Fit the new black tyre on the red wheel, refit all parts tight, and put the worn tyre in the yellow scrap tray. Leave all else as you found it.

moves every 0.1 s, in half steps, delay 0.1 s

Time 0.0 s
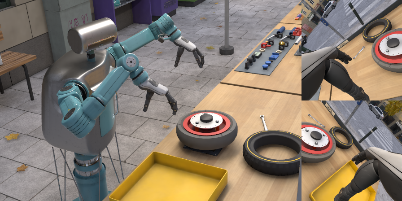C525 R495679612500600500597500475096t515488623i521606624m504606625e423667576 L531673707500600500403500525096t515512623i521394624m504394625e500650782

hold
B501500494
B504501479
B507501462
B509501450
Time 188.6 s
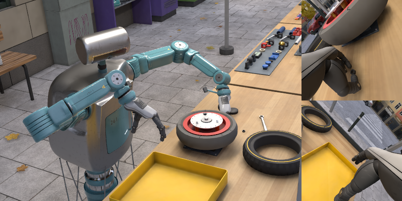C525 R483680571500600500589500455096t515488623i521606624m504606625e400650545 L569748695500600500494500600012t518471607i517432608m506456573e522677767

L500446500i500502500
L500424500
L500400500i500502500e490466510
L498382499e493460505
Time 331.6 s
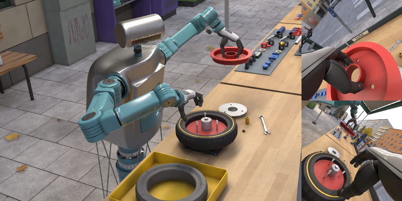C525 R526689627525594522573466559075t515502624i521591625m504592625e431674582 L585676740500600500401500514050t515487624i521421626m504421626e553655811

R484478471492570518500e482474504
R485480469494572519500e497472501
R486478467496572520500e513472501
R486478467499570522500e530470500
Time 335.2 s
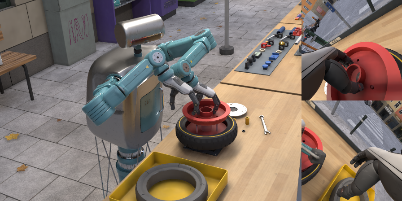C525 R518679610500600500588500453075t515502624i521592625m504592625e441660583 L544705652499600502400500497050t514487624i522422626m504421626e550648716

hold
L500502500
L499510502498498499500
L499514502
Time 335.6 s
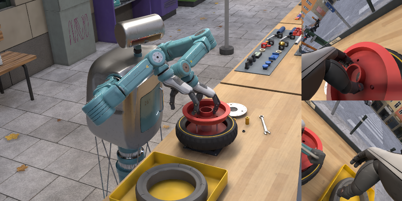C525 R518679610500600500588500453075t515502624i521592625m504592625e441660583 L544706652499600502400500496050t514487624i522422626m504421626e550648716

L499512502
L500512500t504469493m501511497
L500510500e507520495
L499508502
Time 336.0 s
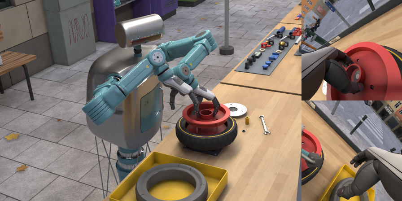C525 R518679610500600500588500453075t515502624i521592625m504592625e441659583 L544710652500600501400500496050t515487625i522422626m504421626e551651715

L499506502
L500502500
hold
hold
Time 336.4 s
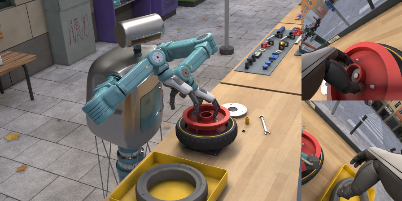C525 R518679610500600500588500453075t515502624i521592625m504592625e441659583 L544711653500600501400500496050t516487625i522422626m504421626e552653715

hold
hold
L500508500
L499520502
L499530502e507528495
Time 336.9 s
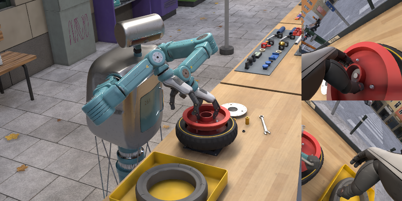C525 R518679610500600500588500453075t515502624i521592625m504592625e441659583 L544713653500600502400500496050t516487625i522422626m504421626e552654715

L498532499e509534496
L498530499e509538496
L500522500
L500518500
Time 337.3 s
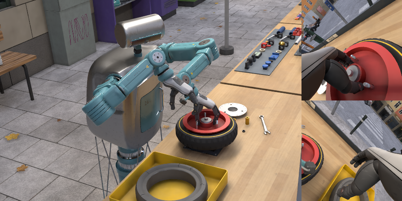C525 R518679610500600500588500453075t515502624i521592625m504592625e441659583 L544720653500600502400500496050t515487625i522422626m504421625e554661714

L500514500
hold
hold
hold
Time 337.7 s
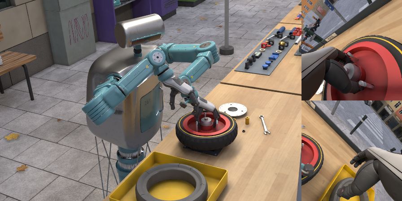C525 R518679610500600500588500453075t515502624i521592625m504592625e441660583 L544723653500600501400500496050t516487625i522422626m504422625e554662713

L500502500t501477496i499515497m500508498
Lt500492499i499505499m500503499
Lt500501500i500499500m500499500
Lt500501500i500499500m500499500
Lt500501500i500498500m500498500
Lt500501500i500498500m500498500
Lt500505500i500495500m500494500
Lt500505500i500494500m500494500
Lt500503500m500496500
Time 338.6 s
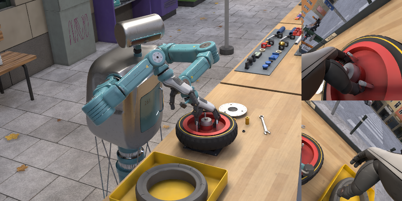C525 R518679610500600500588500453075t515502624i521592625m504592625e441660583 L544723653500600502400500496061t516492625i522417625m504416625e554663713

hold
Lt500499500
Li499500500
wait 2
L500486500t500495500i500506500m500506500
L500468500t500489500i500511500m500511500
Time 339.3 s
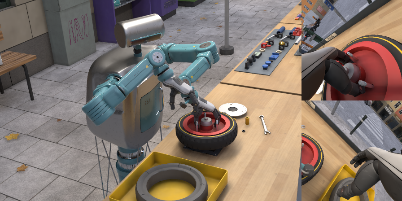C525 R518679610500600500588500453075t515502624i521592625m504592625e441660583 L544723653500600502400500496064t515493624i521414625m504414625e554662713

L500444500t500488500i500512500m500512500
L500424500t500499500i500507500m500503500
L500412500t500494499i500505499m500502499e489440512
L500412500t500492499i500505499m500503499e480432512
